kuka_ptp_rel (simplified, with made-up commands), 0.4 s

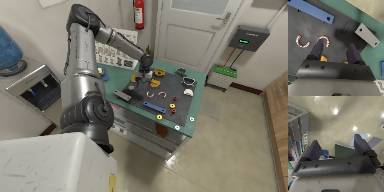R joints 99 62 -89 109 97 -98 47, 479 -335 299, 0 0 -100, 0 -100 0, 94. L joints 33 110 -72 109 117 -58 -122, 225 581 114, -11 -29 -95, -94 34 0, 67. Torso joints 414. Base. Head 83 53. Camera 169 74 676, 7 60 -80, 99 -12 0

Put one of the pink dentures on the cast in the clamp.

L: PTP_REL {A1 0.87, A2 -17.01, A3 13.27, A4 -9.93, A5 -13.03, A6 -17.53, A7 -6.98}
